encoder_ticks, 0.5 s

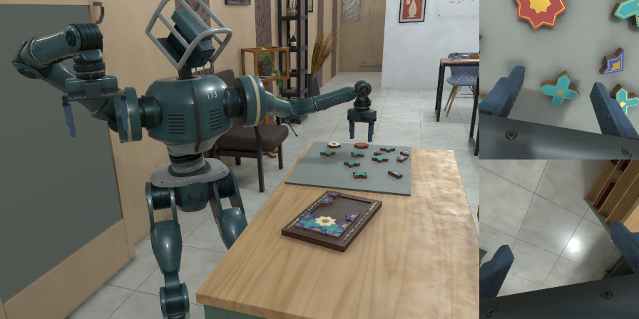R joints -25 134 46 93 -49 98 -147, 412 -291 1154, 0 0 -100, 0 100 0, 110. L joints -61 45 94 75 -117 107 50, -25 733 879, 1 1 -100, 90 43 1, 75. Torso joints 329. Base. Camera 1427 -256 1384, -90 28 -32, 31 95 -5
1766,3577,2576,3107,1487,3167,380,110,1354,2558,3119,2898,716,3264,2618,75,329,0,0,2048

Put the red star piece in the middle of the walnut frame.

1766,3578,2576,3107,1487,3167,380,110,1372,2623,3185,2651,604,3214,2401,75,329,0,0,2048
